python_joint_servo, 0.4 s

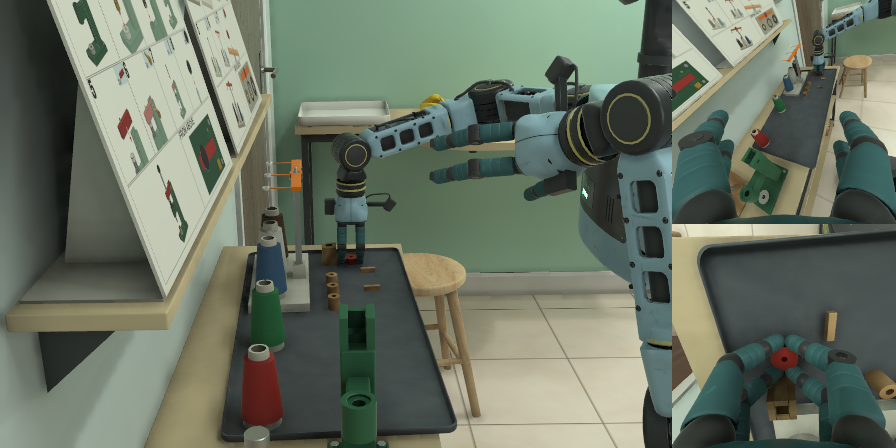R joints 77 74 -91 89 87 -76 -72, 466 -438 20, 1 0 -100, 4 100 0, 0, tips 19 -7 130, 19 9 130, -19 9 130, -19 -8 130. L joints 23 45 39 138 -68 100 -109, 333 229 383, 48 -77 -42, -87 -39 -29, 112, tips 19 66 131, 19 -66 131, -19 -66 131, -19 66 131. Torso joints 630. Base. Camera 519 1091 621, -1 -94 -33, -100 2 -2
right.servo_j([1.346, 1.288, -1.592, 1.555, 1.511, -1.322, -1.259])
right.gripper.move(0.000)
right.move_thumb(0.019, -0.007, 0.130)
right.move_index(0.019, 0.009, 0.130)
right.move_middle(-0.019, 0.009, 0.130)
right.move_ring(-0.019, -0.008, 0.130)
left.servo_j([0.409, 0.783, 0.689, 2.407, -1.180, 1.739, -1.906])
left.gripper.move(0.112)
left.move_thumb(0.019, 0.066, 0.131)
left.move_index(0.019, -0.066, 0.131)
left.move_middle(-0.019, -0.066, 0.131)
left.move_ring(-0.019, 0.066, 0.131)
torso.move(0.630)
base.move(0.000, 0.000, 0.000)

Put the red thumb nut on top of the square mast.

right.servo_j([1.374, 1.304, -1.572, 1.580, 1.517, -1.370, -1.296])
right.move_thumb(0.019, -0.002, 0.128)
right.move_index(0.019, -0.002, 0.125)
right.move_middle(-0.019, -0.001, 0.126)
right.move_ring(-0.019, 0.002, 0.125)
left.servo_j([0.408, 0.782, 0.690, 2.407, -1.179, 1.740, -1.906])
